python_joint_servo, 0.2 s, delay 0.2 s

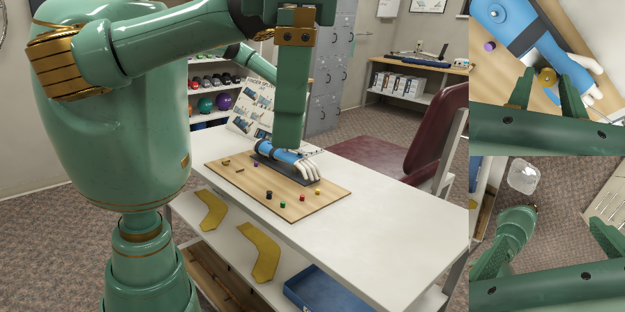R joints 109 -15 68 91 9 153 34, 397 -436 535, 0 0 -100, 0 -100 0, 110. L joints 71 73 -95 89 104 -75 124, 402 484 134, 0 1 -100, 100 -9 0, 34. Torso joints 440. Base. Camera 397 -725 620, -15 89 -42, 98 18 3
right.servo_j([1.901, -0.270, 1.194, 1.586, 0.155, 2.667, 0.590])
right.gripper.move(0.110)
left.servo_j([1.232, 1.276, -1.656, 1.554, 1.809, -1.311, 2.164])
left.gripper.move(0.034)
torso.move(0.440)
base.move(0.000, 0.000, 0.000)

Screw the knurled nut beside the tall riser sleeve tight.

left.servo_j([1.221, 1.275, -1.639, 1.555, 1.808, -1.321, 2.249])
left.gripper.move(0.013)
